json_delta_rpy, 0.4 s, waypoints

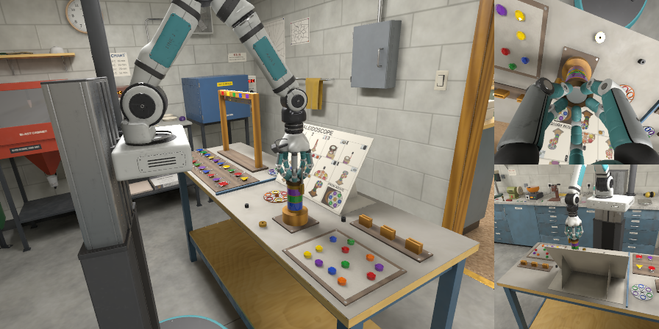R 501 -33 172, 0 0 -100, 40 92 0, 32, tips 0 -24 147, 23 -7 146, 14 19 146, -14 19 146, -23 -7 146. Base. Camera 121 -896 535, 23 92 -32, 96 -26 -6

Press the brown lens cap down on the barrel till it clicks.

{"arm": {"position": {"x": 0.0, "y": 0.2, "z": -10.5}, "grip": 0.22, "thumb": {"thumb_x": 0.0, "thumb_y": -1.3, "thumb_z": 0.6}, "index": {"index_x": 1.9, "index_y": -0.4, "index_z": 0.8}, "middle": {"middle_x": 1.2, "middle_y": 1.3, "middle_z": 0.8}, "ring": {"ring_x": -1.1, "ring_y": 1.4, "ring_z": 0.8}, "little": {"little_x": -1.7, "little_y": -0.4, "little_z": 0.8}}}
